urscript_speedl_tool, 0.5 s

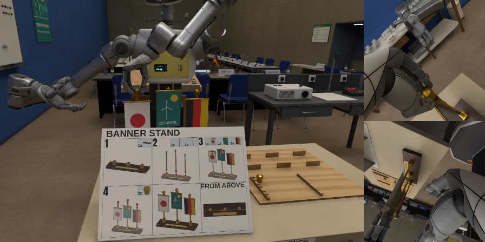R -440 216 1012, 94 -33 -8, 34 93 16, 104, tips 9 -10 133, 25 112 135, 7 113 135, -11 113 131. L -176 189 966, 0 100 0, 100 0 -6, 17, tips 15 -31 134, 26 -64 135, 7 -65 136, -11 -59 131. Base. Camera 509, 1 31 95, 100 -2 0

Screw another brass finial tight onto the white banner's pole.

speedl(in_tool([0.000, 0.000, 0.000, 0.00, 0.00, 0.00]), a=5) # right
rq_move(0) # right
set_thumb([0.000, 0.000, 0.000]) # right
set_index([0.000, 0.000, 0.000]) # right
set_middle([0.000, 0.000, 0.000]) # right
set_ring([0.000, 0.000, 0.000]) # right
speedl(in_tool([0.000, 0.000, 0.014, 0.00, 0.00, 0.00]), a=5) # left
rq_move(251) # left
set_thumb([0.000, 0.000, 0.000]) # left
set_index([0.000, 0.000, 0.000]) # left
set_middle([0.000, 0.000, 0.000]) # left
set_ring([0.000, 0.000, 0.000]) # left
set_base([0.000, 0.000, 0.000])
